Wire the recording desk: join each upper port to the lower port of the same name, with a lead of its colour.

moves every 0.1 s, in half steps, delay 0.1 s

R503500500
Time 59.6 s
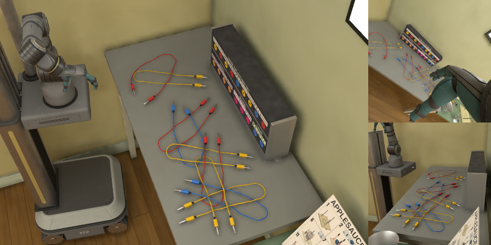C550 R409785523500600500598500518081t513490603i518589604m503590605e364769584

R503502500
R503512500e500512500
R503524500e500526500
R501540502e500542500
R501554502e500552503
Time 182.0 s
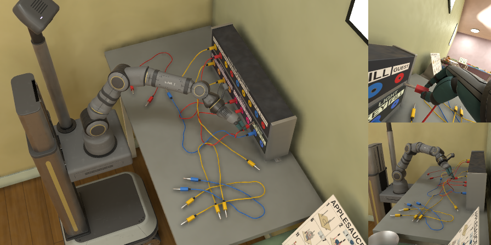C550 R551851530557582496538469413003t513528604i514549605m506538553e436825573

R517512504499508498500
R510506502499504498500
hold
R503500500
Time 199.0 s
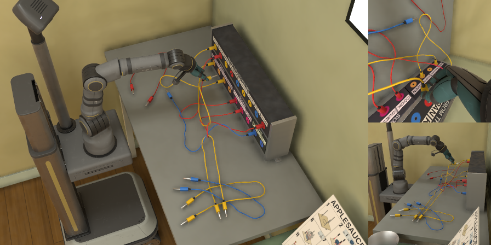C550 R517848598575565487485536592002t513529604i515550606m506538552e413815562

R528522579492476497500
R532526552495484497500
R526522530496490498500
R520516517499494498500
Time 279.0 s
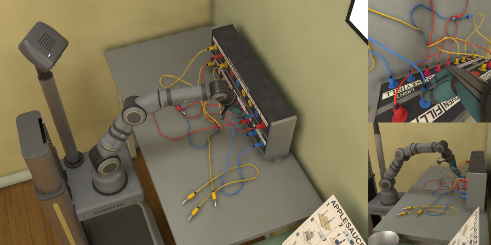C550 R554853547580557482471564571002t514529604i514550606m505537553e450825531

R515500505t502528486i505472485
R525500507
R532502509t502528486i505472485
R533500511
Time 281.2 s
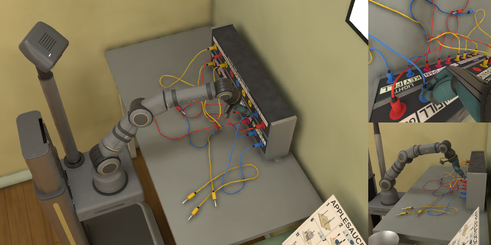C550 R559853548581556482471564571001t515530604i513550605m505537553e455829532

hold
hold
R499500498
R500498500
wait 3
Rt503527487i505474487
Rt501514495i502487495
R499500498t499500500i499500500
Rt500499500i500501500
Rt500498500i500501500
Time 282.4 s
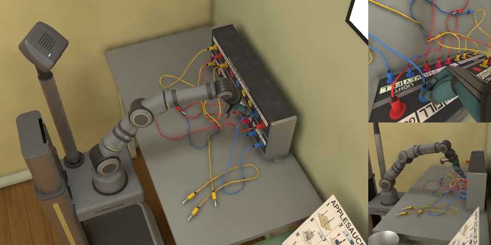C550 R559853549581556482471564571003t515529604i513551606m505537553e456829532

Rt500498500i500501500
Rt500497500i500503500
Rt499491499i500509499m500499504
Rt499491500
Rt499493500i500506500m500498504
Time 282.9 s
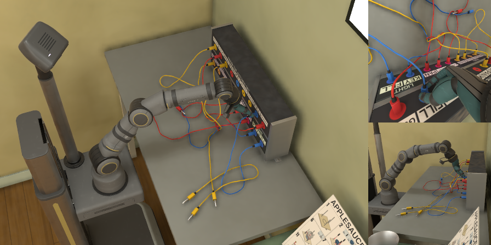C550 R559853549581556482471564571012t515523604i513557605m505537555e456829532

Rt499497500m500500505
Rt499499500m500500505
Rm500501504
R492494497
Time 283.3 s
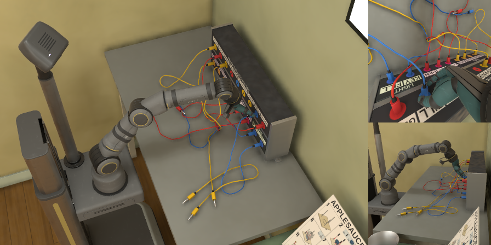C550 R559853549581556482471564571018t513518604i513561606m505536561e456829532

R479488491
R453472488504508502500m500500501
R423456484511518504500
R402458500518532506500
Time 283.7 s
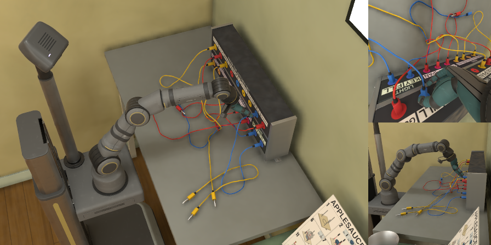C550 R555851547580557481472564572019t513518604i513561606m505536562e453827531

R392476525524542506500
R394500549525548505500
R400516565527548503500
R410524570525544502500
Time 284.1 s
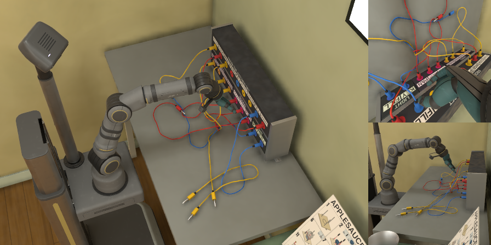C550 R539847551574561472487554583019t513518604i513561606m505536562e437818528

R418526568524540500500
R426528567523538499500
R430528563520536499500
R433528560520536499500
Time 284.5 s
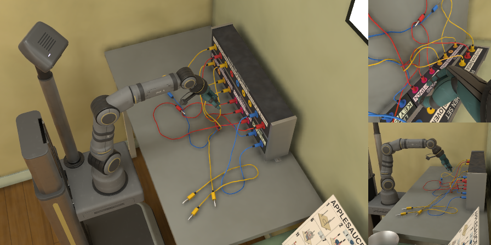C550 R526851561567565464506544590019t513518604i513561606m505536562e426814523

R435526559519534497500
R436526558519532494500
R438526556519532494500
R438528556518532493500
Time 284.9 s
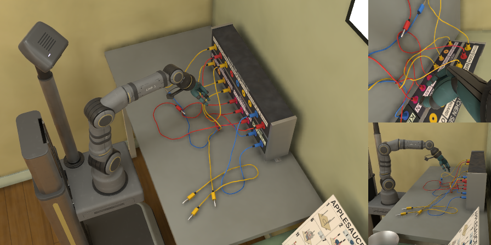C550 R516856570562567459523535591019t513518604i513561606m505536562e421814519

R438530556516532494500
R438532556516532494500
R436532558518532493500
R435534559516532491500
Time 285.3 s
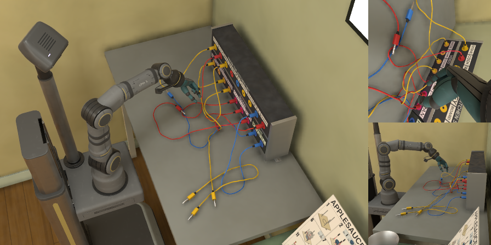C550 R506860578557568454539526588019t513518604i513561606m505536562e419814518

R432536562518534490500
R429540564516536488500
R424544568518538487500
R424550568517538486500
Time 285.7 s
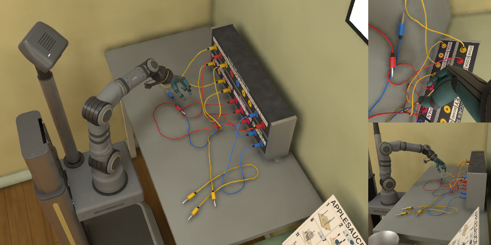C550 R496866588552569450556517581019t513518604i513561606m505536562e419814521

R426554567517540486500
R438554556514536485500
R451550545512530487500
R470544529509522489500
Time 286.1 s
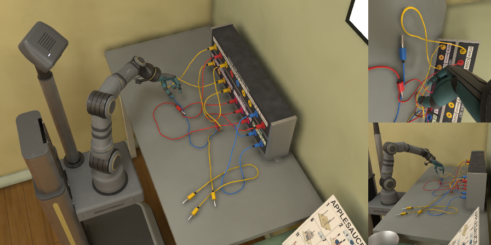C550 R484874598547570446572506570019t513518604i513561606m505536562e421815530

R483532517508516493500
R492522507505510496500
R498514501
hold
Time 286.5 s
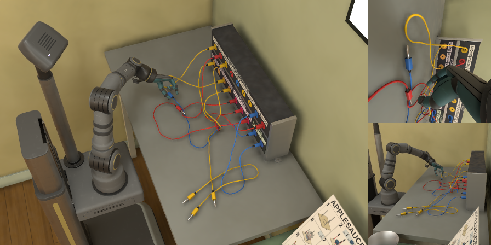C550 R481879601545570444578500563019t513518604i513561606m505536562e422817537

hold
hold
hold
R502508493t500503500i500496500
R502518487500502500500t500504500i500494500
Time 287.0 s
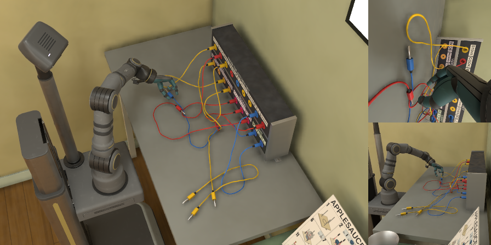C550 R481880601545570444578500563018t513518604i513561606m505536562e422817538

R503534485t500504500
R503548485t500504500
R504556489t500502500i500496499
R505554493t500506499i501492498m500500498
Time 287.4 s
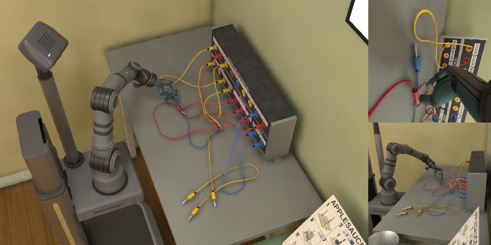C550 R481885599545570444578500562011t513522604i513556606m505536562e423817538

R512542495t499500500i500499500m500501500
R520528493t500504499i500496499m500500499
R525514489t499499501i499504501m500500501
R525506483
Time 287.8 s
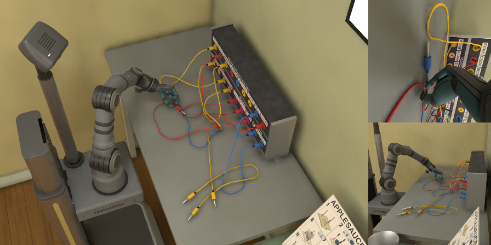C550 R483891598545569443578500562006t513525604i513551605m505537562e424818540

R520502480
R517500480
R513500484
R509500487
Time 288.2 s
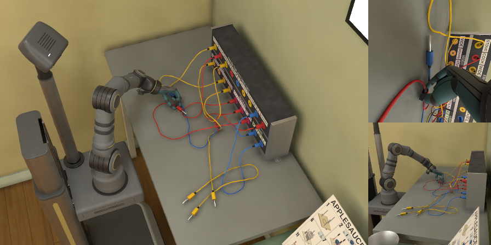C550 R486892595545570444578500562009t512524605i513554605m505537562e424818539

hold
hold
hold
Rt500505500i500497500
R503498497t500507500i500495500
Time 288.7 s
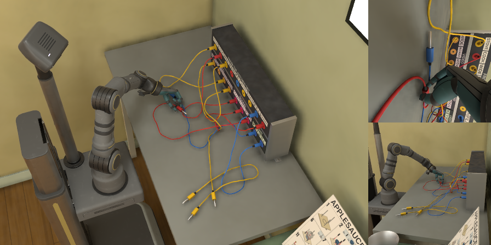C550 R487892594545570444578500562009t512524605i513554605m505537562e424818538

Ri500495500
Rt500505500
R503500497t501506498i501494498
Rt501511496i502489496m500500497
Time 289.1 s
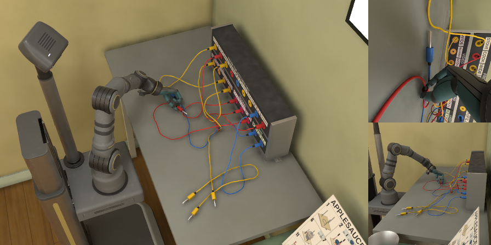C550 R487892594545570444578500562003t512528605i513552606m505537562e424818538

Rt502515494i503486494
Ri502487495
Ri502486495m500500497
hold
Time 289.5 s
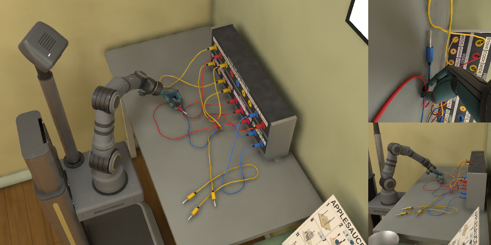C550 R487892594545570444578500562002t513529605i514551605m505537560e424818538

Rm500500497
hold
hold
R502484499500498500500m500500498
R502464499498496501500
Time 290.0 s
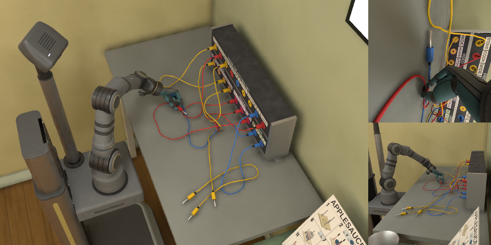C550 R487892594545570444578500562001t513530604i513551605m505537556e424818538

R503428497498488501500
R507398499497478503500m500500498
R520378499497464503500
R534374500495452504500
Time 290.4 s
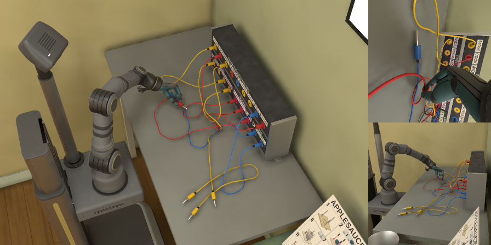C550 R487882594548569446574501567002t513530604i513551605m506537554e423816534

R547384499494448505500
R551398501494446505500
R551414501493448504500
R550426499494450502500
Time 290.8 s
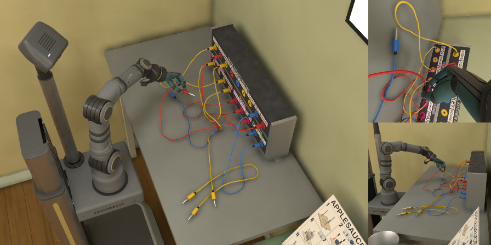C550 R494865595558570458554506584001t513530604i513551605m506537553e419814523

R548438501494454502500
R547446499496456501500
R544456499496460501500
R541462499494462500500
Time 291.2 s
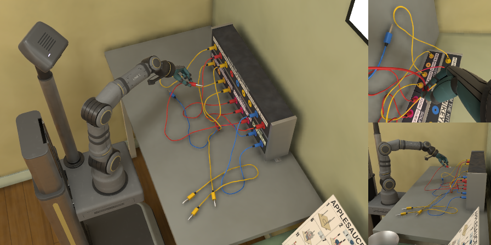C550 R501855595566570471532509594001t513530604i513551605m506537553e419814520

R540468500494464500500
R538472501494464500500
R538476501496464501500
R538480501497464500500
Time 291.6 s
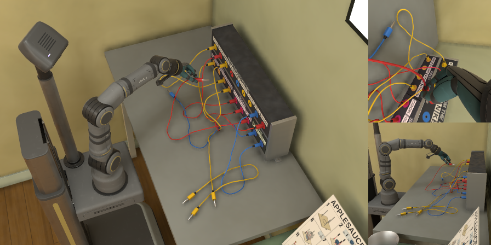C550 R507850596570569483513512598001t513530604i513551605m506537553e420814520

R540486500497464500500
R543488500496464498500
R547494502494462500500
R555498505494460500500
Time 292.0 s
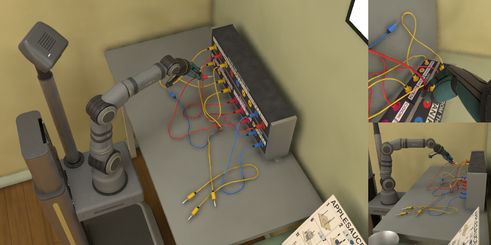C550 R513848596572569494495514599001t513530604i513551605m506537553e423814523

R562508510496460498500
R567518513496462498500
R563524515497470497500e553524552
R554526514499478498500e546522545
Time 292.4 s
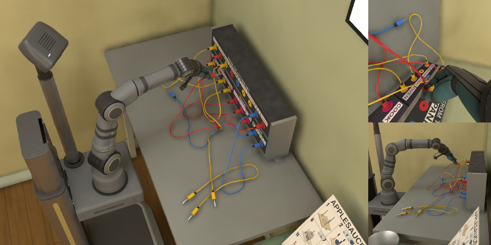C550 R522849598572569507475516595001t513530604i513551605m506537553e429816529

R540520510499486498500
R528516508
hold
R510506502
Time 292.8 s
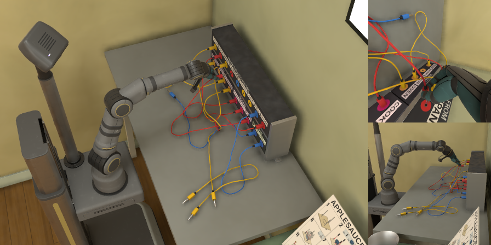C550 R528853600572569512467517593001t513530604i513551605m506537553e436819535

R506504500500498500500
hold
R502500499
hold
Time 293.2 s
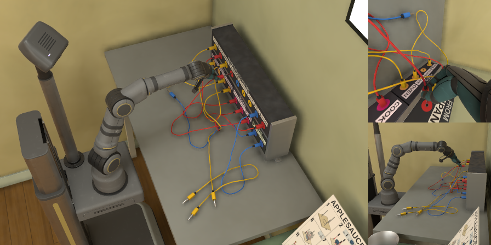C550 R529853600571569513467517593001t513530604i513551605m506537553e437820536

hold
R502498499500502503500
R503496500497508505500
R505496503497510508500
R508498503
R511500504
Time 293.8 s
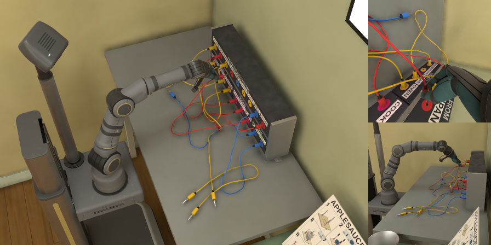C550 R529853600570570510469518593001t513530604i513551605m506537553e437820536

R514498504
R514498504
R515498505
R514498504
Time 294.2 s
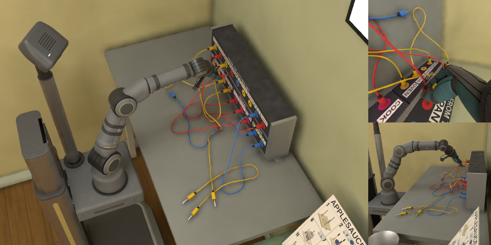C550 R531853601569572509470518594001t513530604i513551605m506537553e439821538

R514500504
R513500502
hold
hold
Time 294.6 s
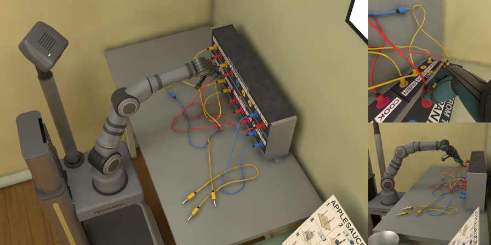C550 R533853602569572509470518594001t513530604i513551605m506537553e441823539

hold
hold
R506500500t502521491i504479491m500501500
R514500504t504528487i506472486
R522500507t504528486i506472485
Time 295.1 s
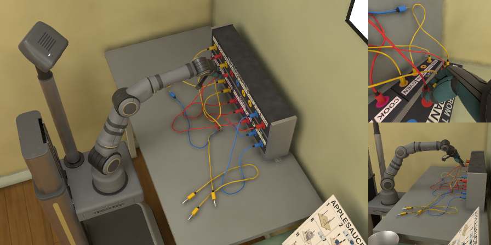C550 R534853602569572509470518594001t513530604i513551605m506537553e442823540

R530498511
R533500511m500500499
R532500509
R531500508
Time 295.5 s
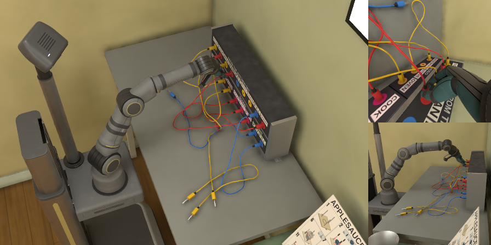C550 R537853604569572509470518594001t514530604i513550605m506538553e445826542

R525502507
R520502504
hold
hold
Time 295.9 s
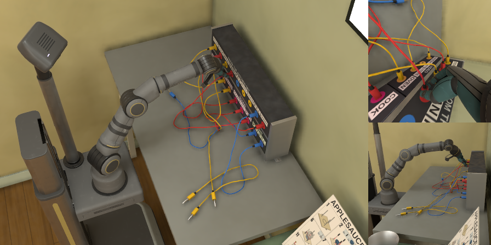C550 R539853604569572509469518594001t516529605i514549605m506538552e449829543

hold
hold
R505502496
R495502494
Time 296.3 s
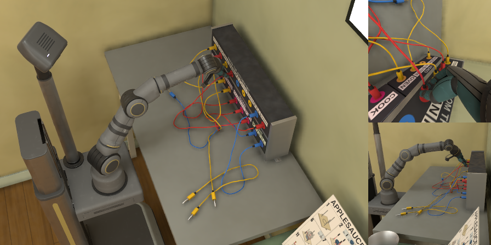C550 R539853605569572509469518594001t517529605i514549604m506538552e449829543

R493502492
hold
hold
hold
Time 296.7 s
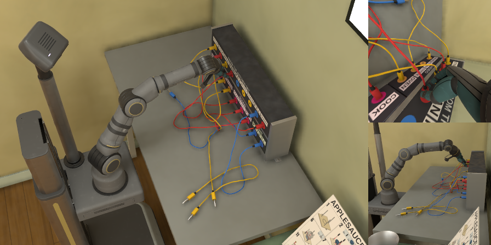C550 R538853604569572509470518594001t514529604i513549605m506538552e447827542

hold
Rt503523491i504479491
Rt501508498i501493498
Rt500499500i500501500
Rt500498500
Ri500501499
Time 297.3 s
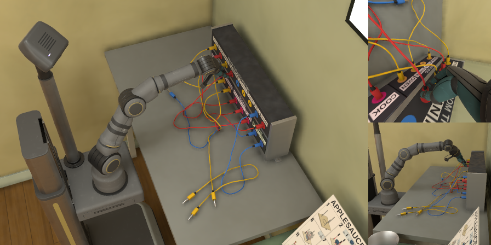C550 R538853604569572509470518594003t514529605i513551605m506538552e447827542

Rt500498500i500501500
Rt500493500i500505500m500500501
Rt500491500i500510500m500500502
Rm500499505
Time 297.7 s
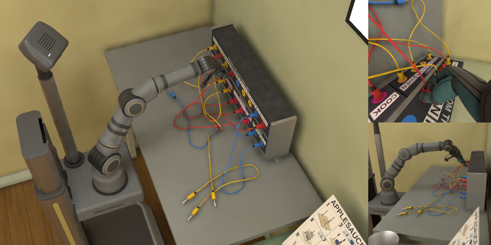C550 R538853604569572509470518594010t513524605i513555605m506538553e447827542

Ri500504500m500500505
Rt499498499m500500505
Rm500500505
R499498498
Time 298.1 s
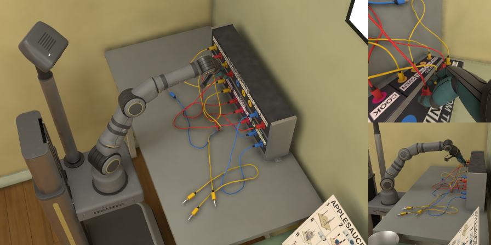C550 R538853604569572509470518594018t513518604i513561605m506537558e447827542

R489490496m500500503
R475480490500502503500
R452464484498512513500
R432452477497524524500
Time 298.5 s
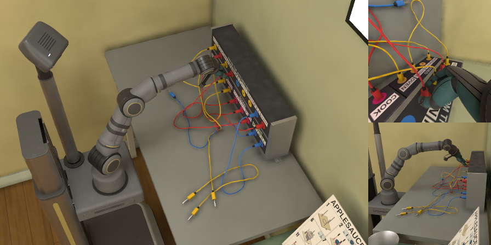C550 R536852603569572508470518594018t513518604i513561605m506537562e445826542

R424462479496538538500
R426480485498548549500
R431504491500558561500
R435520495504564568500
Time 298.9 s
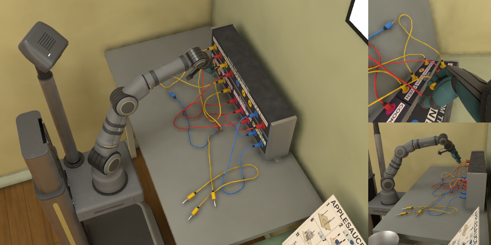C550 R525847600554584496485515598019t513518604i513561605m506537562e440822540

R438534498507568573500
R439542500513568573500
R439548500519568574500
R438552498526568573500
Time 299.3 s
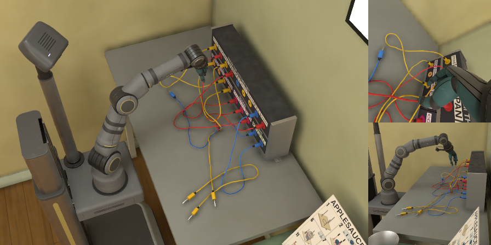C550 R514852600517598487515510598019t513518604i513561605m506537562e439823542

R438558495532568570500
R437562494538568568500
R434568494543568566500
R434572494548566562500
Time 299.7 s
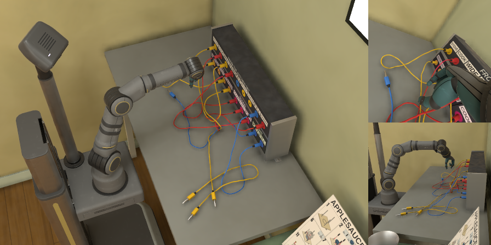C550 R503861600478598505546506589019t513518604i513561605m506537562e435820538

R437580494553564555500
R444584493552558548500
R457580493545548537500
R472570492535536528500
